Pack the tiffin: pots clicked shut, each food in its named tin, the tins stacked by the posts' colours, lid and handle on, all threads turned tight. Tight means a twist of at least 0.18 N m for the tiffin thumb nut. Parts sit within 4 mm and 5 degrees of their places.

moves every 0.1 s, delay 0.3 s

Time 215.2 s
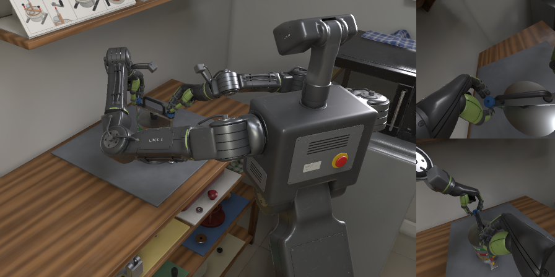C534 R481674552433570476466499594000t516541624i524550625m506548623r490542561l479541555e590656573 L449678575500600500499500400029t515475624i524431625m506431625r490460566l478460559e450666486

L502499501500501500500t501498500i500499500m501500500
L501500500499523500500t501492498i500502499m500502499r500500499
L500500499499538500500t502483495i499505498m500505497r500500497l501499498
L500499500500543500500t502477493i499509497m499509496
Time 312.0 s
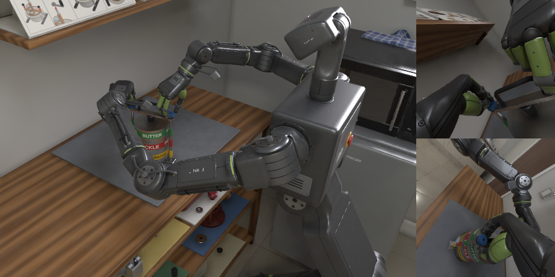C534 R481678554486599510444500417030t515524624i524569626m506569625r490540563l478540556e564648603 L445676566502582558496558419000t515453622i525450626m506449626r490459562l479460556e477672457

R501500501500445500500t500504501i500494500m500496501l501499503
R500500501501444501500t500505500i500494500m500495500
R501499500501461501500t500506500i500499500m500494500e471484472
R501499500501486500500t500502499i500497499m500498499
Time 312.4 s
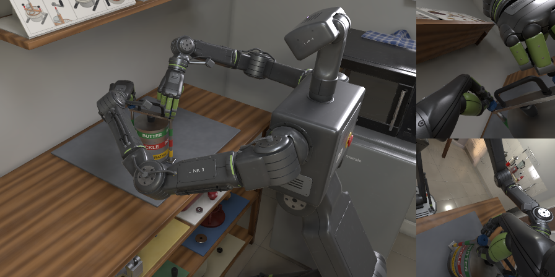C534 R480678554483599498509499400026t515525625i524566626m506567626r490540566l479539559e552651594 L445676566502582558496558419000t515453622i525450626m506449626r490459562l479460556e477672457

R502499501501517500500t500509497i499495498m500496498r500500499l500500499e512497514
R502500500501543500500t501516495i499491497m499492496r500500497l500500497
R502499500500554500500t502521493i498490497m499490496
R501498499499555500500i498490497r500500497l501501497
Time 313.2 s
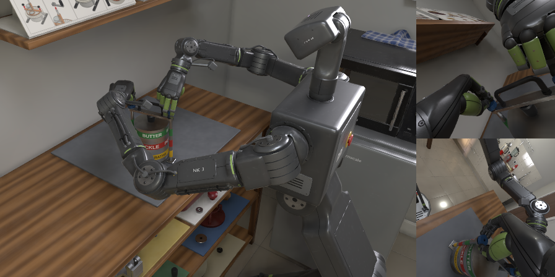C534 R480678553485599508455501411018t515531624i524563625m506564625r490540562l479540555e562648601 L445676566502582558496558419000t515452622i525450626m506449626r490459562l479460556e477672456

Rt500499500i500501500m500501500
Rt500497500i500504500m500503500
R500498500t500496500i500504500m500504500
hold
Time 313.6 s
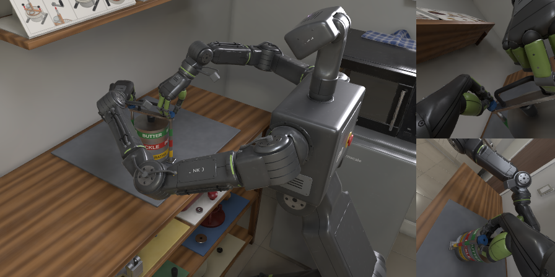C534 R481678553489599513423500436021t515529624i524565625m506566625r490540562l479540556e565646604 L445676566502581558496558419000t515453622i525450626m506449626r490459562l479460556e477672457

Ri500502500r500500501
Rt500498500i500502500m500501500r500500502l500500502
R501499500501496500500l500499503
R502499500501479500500r500500502
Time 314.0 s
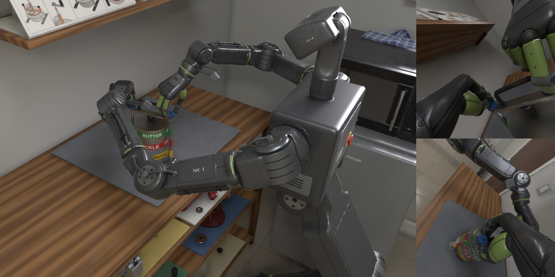C534 R480678553489599513423500436027t515526624i524568625m506569625r490540562l479540556e565646604 L445676566502582558496558419000t515453622i525450626m506449626r490459562l479460556e477672457

R502500501500462500500r500500502
R501500502500453500500l500500501e481515486
R501500502500449500500e473516478
R501500500500446500500t500504501i499495500m500495500
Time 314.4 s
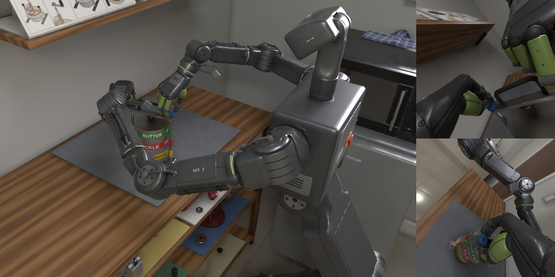C534 R481678553486599510445500416030t515525624i524570625m506569625r491540565l479539559e563648602 L445676566502582558496558419000t515453622i525450626m506449626r490459562l479460556e477672457

R500499500500444500500
R501499500500453500500t500504500i500495500m500495500e466483467
R501499500501475501500t500505500i500495500m500495500
R501499501501504501500t501508498i500497499m500497499e502494504
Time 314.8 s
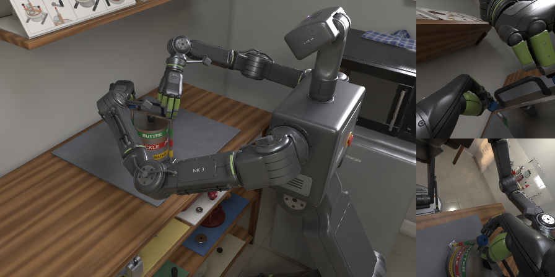C534 R480678553484598494530499405023t515527625i524566625m506565625r490540566l479539559e549650591 L445676566503582558496558419000t515453622i525450626m506449626r490459562l479460556e477672456

R502499500501533500500t501514496i499495498m500495497r500500497l500500497
R502499500501551500500t502519494i498493497m500493496l501500497
R502499499500555500500t502519494i498491497m500491496
R501498498499554501500t503518494i498490497r500500497l501501498
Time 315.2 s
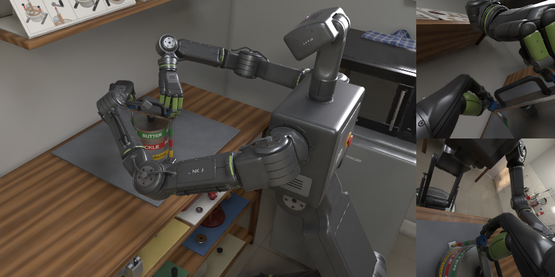C534 R480678554483599497521500402019t515530624i524564625m506564625r490540565l479539559e550648592 L445676566503581558496558419000t515453622i525450626m506449626r490459562l479460556e477672457

R500498498499551501500l500500498
R500498498499547501500r499500497l500500498
R500497499499533501500r499500497l500500498
R500497499500514501500
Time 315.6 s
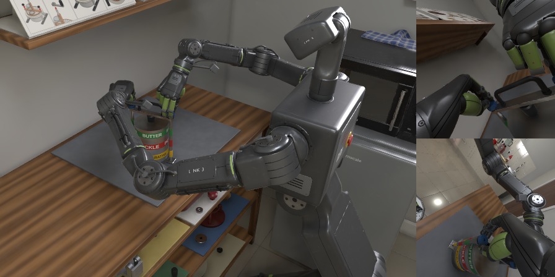C534 R480678553486599510445501416018t515531624i524564625m506564625r491540561l479540555e563648602 L445676566502582558496558419000t515453622i525450626m506449626r490459562l479460556e477672456

Rr500501497l500501498
hold
Rt501516495i499491498
Rt501507498i499496499m500496499r500500501
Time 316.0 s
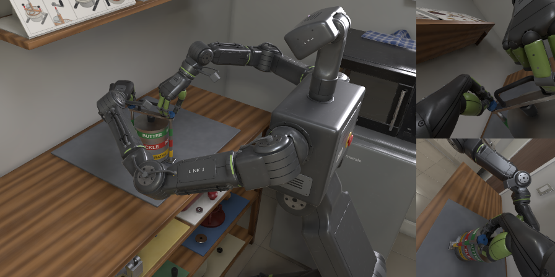C534 R480678553489599513423500436018t515531624i524564625m506564625r490540558l479540553e565647603 L445676566503582558496558419000t515453622i525450626m506449626r490459562l479460556e477672457

R501498500t500499500i500501500m500501500r500499501l500499501
Rt500497500i500503500m500503500
Rt500496500i500504500m500505500
Ri500503500
Rt500497500m500502500r500500501l500500501
Rt500498500m500501500r500500503
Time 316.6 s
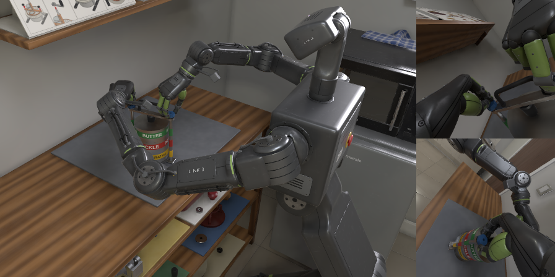C534 R480678553488598513423500436024t515528624i524567625m506567625r490540558l478540553e565647603 L445676566502582558496558419000t515453622i525450626m506449626r490459562l479460556e477672457

Rt500498500r500500504l500500502
R501499500500486500500r500499503
R502499501500467499500r500500502l501500502
R501500501500456500500r500500502
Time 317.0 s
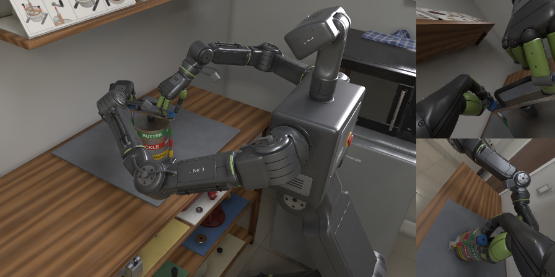C534 R480678553489598513423500436029t515525624i524569625m506569625r490540561l478540554e565647603 L445676566502582558496558419000t515453622i525450626m506449626r490459562l479460556e477672457

R501500501500451500500i500501500r500500502l500500502e475514481
R501500501500448500500t500504500i500495500m500495500r500501503l500499504
R501500501500444500500
R500499501500446501500t500504500i500495500m500495500e463485464
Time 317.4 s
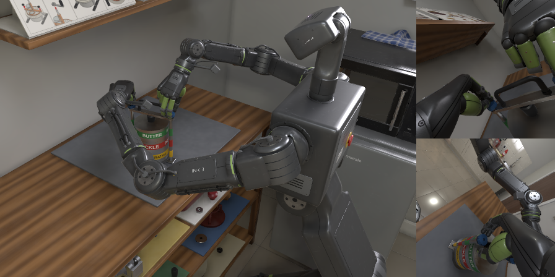C534 R481678554484599503482500402030t515524624i524569625m506570625r490539564l478540557e559651599 L445676566502582558496558419000t515453622i525450626m506449626r490459562l479460556e477672457

R501499500500466501500t500504500i500495500m500501500e475483476
R501499500501492500500i500499500m500501500
R502499500501522500500t500504499i499498499m500497499
R502500500501546500500t501512497i499494498m500492498r500500498l501501498
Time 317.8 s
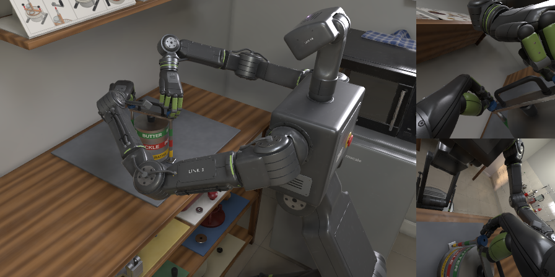C534 R480678553484598492541499409022t515528624i524564626m506565625r490540566l478539560e546647587 L445676566503581558496558419000t515452622i525450626m506449626r490459562l479460556e477672457

R502499500500555500500t502518494i498490497m499490496r500500497
R501498499500554501500t503519494i498489497m499490496l501501497
R500498499500551501500r500500497e526494520
R499498499499549501500i498489496m500490496r500500497l500500498
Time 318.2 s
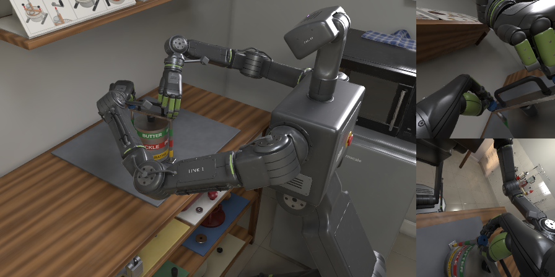C534 R481678554484599504478501402018t514531624i524564625m506565625r490541564l479540558e556650597 L445676566502582558496558419000t515452622i525450626m506449626r490459562l479460556e477672456

R499498499499541501500t501511497i499493498m500494498r500500499
R500497500500522501500t500502500i500499500m500499500r500500501l500500501
Rt499498500i500502500m500502500r500500502
R500498500500501500500t500497500i500504500m500504500
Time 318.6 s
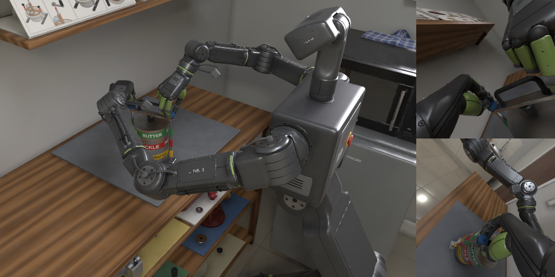C534 R481678553489599513427500432018t515530624i524564625m506564625r490540561l479540556e565647603 L445676566502581558496558419000t515452622i525450626m506449626r490459562l479460556e477672457

Rt500496500i500504500m500504500
R501499500m500503500
Rt500498500i500502500r500500501l500500501
Rt500498500m500501500r500500502
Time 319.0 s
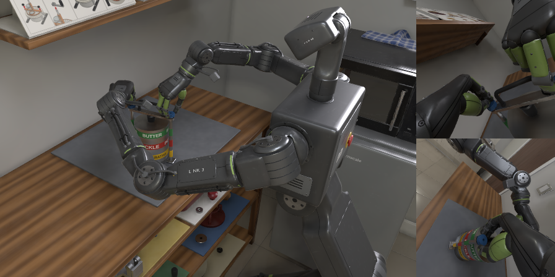C534 R480678553489599513423500436025t515527624i524568626m506568625r490540563l479540557e565647603 L445676566502582558496558419000t515453622i525450626m506449626r490459562l479460556e477672457

Rl500500501
Rr500500502l500500501
R501500500500493500500
R501500500500475500500l500499501
R502499501500460500500
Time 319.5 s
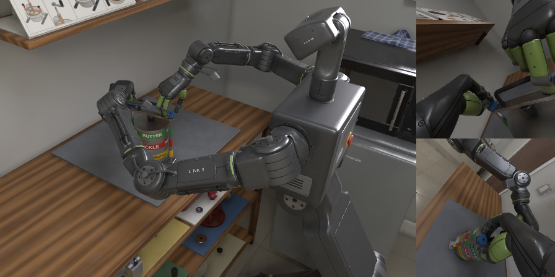C534 R480678553489599513423500436030t515524624i524569626m506569625r490540565l479540558e565647603 L445676566502582558496558419000t515453622i525450626m506449626r490459562l479460556e477672457

R502499501500452500500
R501500501500448500500t500501500i499498500m500499500
R500500501500446500500t500505500i499494500m500495500
R500499501500443501500
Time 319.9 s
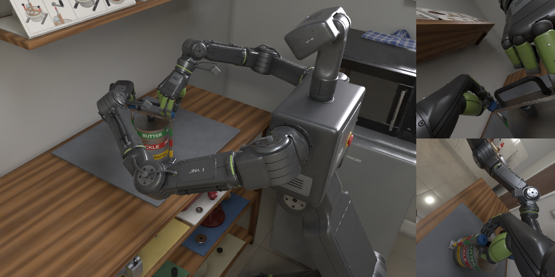C534 R481678554484599506465500406030t515524624i524570626m506570625r490540566l478539559e561650600 L445676566502582558496558419000t515453622i525450626m506449626r490459562l479460556e477672457

R501499500500457501500t500504500i500494500m500495500
R501499500501481500500t500504500i500499500m501495500e485491484
R501499501501510500500t501506499i500497499m500498499
R502500500501538500500t501513496i499493497m500495497r500500497l501501498
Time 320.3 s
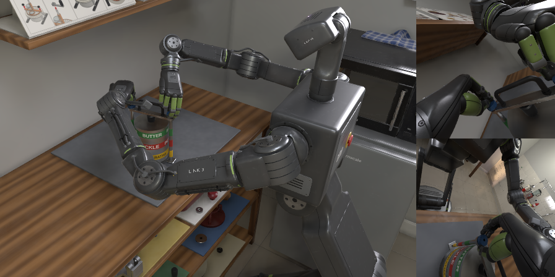C534 R480678553484598492538499408022t515528624i523565626m506565625r490540566l478539559e546648588 L445676566503581558496558419000t515452622i525450626m506449626r490459562l479460556e477672457

R502499500501553500500t502520493i498489496m499491495e538507535
R501498499500555500500t502520493l501501497
R500498498499553501500i498488497m500490496r500500497
R500498498499550501500l500500498
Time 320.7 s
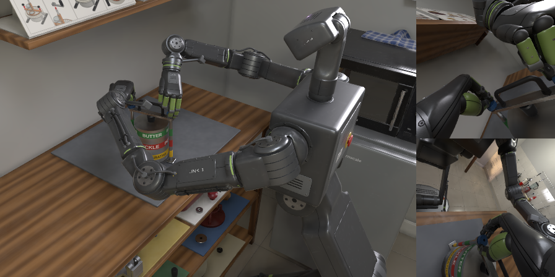C534 R480678554483599501496501400018t514530624i524564625m506564625r490540564l479540558e555649596 L445676566503581558496558419000t515453622i525450626m506449626r490459562l479460556e477672456

R500498499500545501500r500500497l500500498
R499498499500529501500r500500497l500500498
R500498499499512501500
Rr500501497l500501498
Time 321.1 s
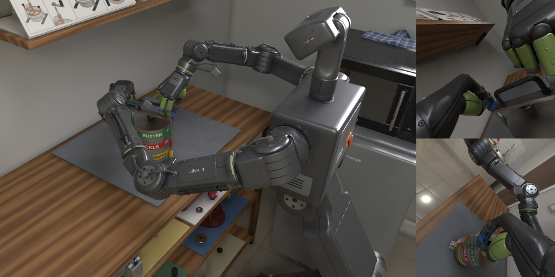C534 R481678553489598513426500432018t515531624i524564626m506564625r491540560l479540555e565647603 L445676566502582558496558419000t515452622i525450626m506449626r490459562l479460556e477672457

hold
Rt502516495i499491497m500492497
Rt501506498i499496499m500497499r500500501l500499500
R501499501501498500500t500499500i500501500m500501500l500499501
R501500501501482500500t500497500i499503500m500503500r500499501
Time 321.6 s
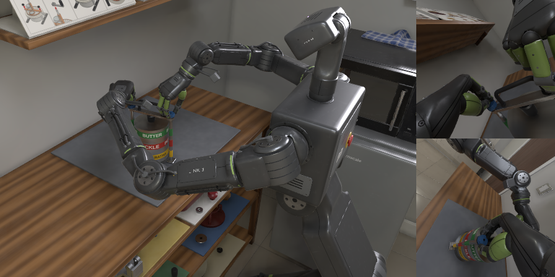C534 R480678553489599513423499436018t515530624i524563626m506564625r491541557l479541553e565646604 L445676566502582558496558419000t515453622i525450626m506449626r490459562l479460556e477672457

R502500501500464500500t500495500i500505500m500505500
R502500502500454499500
R501500501500449500500t500498500
R501500500500446500500t500505500i500493499m500495500r499500507l500499506
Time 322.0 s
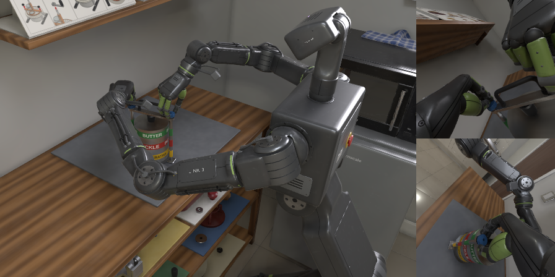C534 R480678554486598510442500418025t515527624i524567626m506567625r491540559l478540553e564648603 L445676566502582558496558419000t515453622i525450626m506449626r490459562l479460556e477672457

R501500501500445500500t500504500i500493499m500495500e461491467
R501499501500455501500t500504500m500495500
R501499500501477501500t500499500i499500500m500499500
R501500500501494500500t501511497i499494498m500495498l501500499
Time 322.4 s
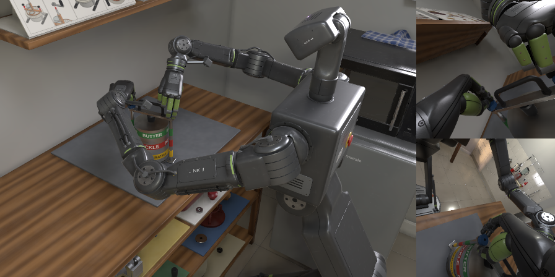C534 R480679554483599496517499401022t515528624i524565625m506566625r490540564l478539558e551648593 L445676566502582558496558419000t515453622i525450626m506449626r490459562l479460556e477672457

Rt502525491i498488496m499490495r500500497l501500497
R501499501500503500500t502525491m499489495
R501499500500510500500i498488497r500500497
R502498500500516500500r500500497l501501498
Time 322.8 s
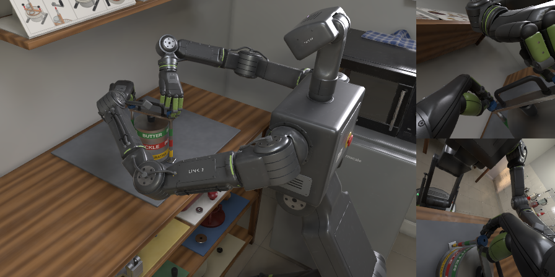C534 R480679554484598493537500407019t515530624i524563625m506564625r490540565l479539558e547647588 L445676566502582558496558419000t515453622i525450626m506449626r490459562l479460556e477672457

R502498499500518500500i498488496l501501498
R501499499500518500500r500500497l501501498
R501499500500517501500t503523492r500501497l500500498
R501498500500517501500l500500498e512500511
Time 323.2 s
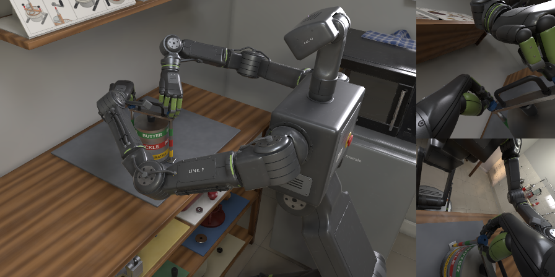C534 R480679554483599496518500402018t514530623i524563625m506564625r490540561l479540555e551648592 L445676566503581558496558419000t515453622i525450626m506449626r490459562l479460556e477672456

R501498499500517500500r500501497l500500498
R501498499500518500500t504524491i497487496m500488495l500501498
R500498499500518500500i497488496m500489496r500501498
R501498499500517501500t503522492l500501499
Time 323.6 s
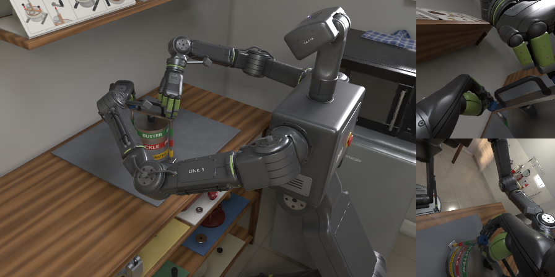C534 R481679554483599502489500401017t514531623i524563625m506564625r490541557l479540552e556649597 L445676566502581558496558419000t515453622i525450626m506449626r490459562l479460556e477672457

R501498500500517501500t503524491i498487495r500502499l500501499
R500498500500514500500t504528489i498485494m500487494e506494505
R500498500500507500500t505531487i498483494m500485493
Rt505532486i497483494m499484493
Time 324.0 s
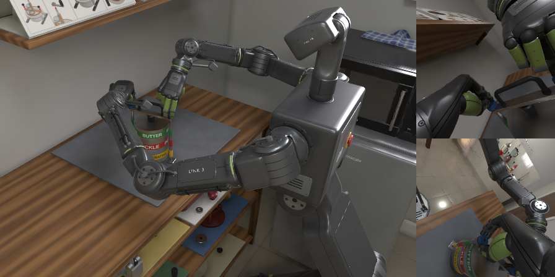C534 R481679554484598505467500406018t514531623i524563625m506564625r490542556l478541551e561649601 L445676566502582558496558419000t515453622i525450626m506449626r490459562l479460556e477672457

hold
hold
Rt503518494i498491497m500491496
Rt500502500i500499500m501499500
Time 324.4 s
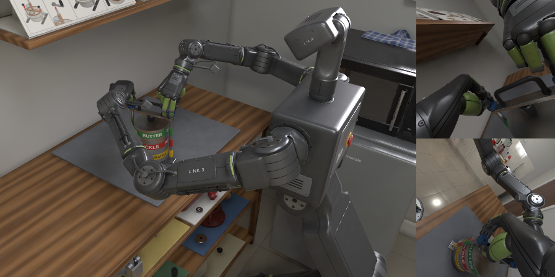C534 R481679554484599506461500408017t514531623i525562625m505563625r490543556l478542551e562648601 L445676566502582558496558419000t515453622i525450626m506449626r490459562l479460556e477672457

R499498501t500498500i501502500m501502500
Rt500496500i501504500m501504500
R500499500t500495500i500505500m500505500r500499502l500499501
Rt500495500i499505500m500505500r500498504l500498504
Ri498503500m500502500r500499503l501498506
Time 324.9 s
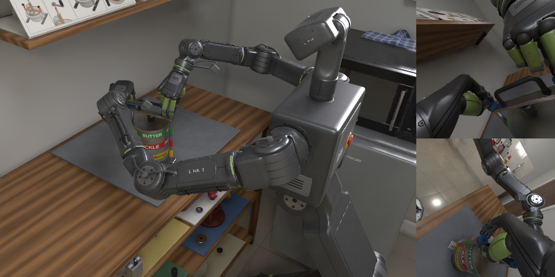C534 R480678554484599506461500408021t515529624i526565625m506565625r490543556l478542551e562648601 L445676566502582558496558419000t515453622i525450626m506449626r490459562l479460556e477672457

Rr500499506l500500504
R502500500500491500500i499500500l501500502
R502500501501470500500t501500501l500500502
R501500501501454500500t501504501i500495500m500495500r500499504l501499504
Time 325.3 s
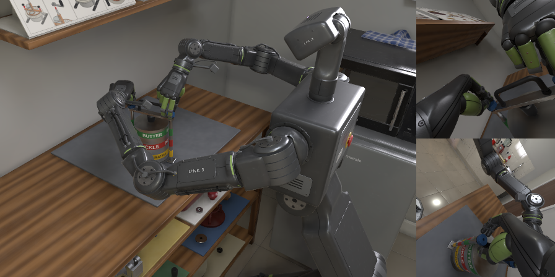C534 R480678554484598506461500408031t514524624i524570625m506570625r490541559l478540555e562648601 L445676566502582558496558419000t515453622i525450626m506449626r490459562l479460556e477672457

R500500500500448500500
R500499500499457500500t500505500i500495500m500495500
R501499500500478500500t500505500i500499500m500501500
R502499500501494500500t500505500m500502500
